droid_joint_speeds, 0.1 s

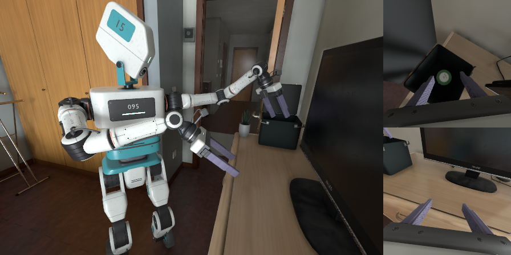R joints 80 -4 -74 78 -125 53 27, 549 255 61, 45 68 -58, 83 -56 -1, 96. L joints 111 88 -75 87 -116 104 -108, 397 683 157, 30 41 -86, 95 -16 26, 82. Torso joints 321. Camera 963 -135 386, -83 45 -33, 47 88 2

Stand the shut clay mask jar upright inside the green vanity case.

[0.00, 0.00, 0.00, 0.00, 0.00, 0.00, 0.00, 0.25, 0.02, 0.30, 0.10, 0.81, -0.26, -0.10, 0.58, 0.36, 0.000]
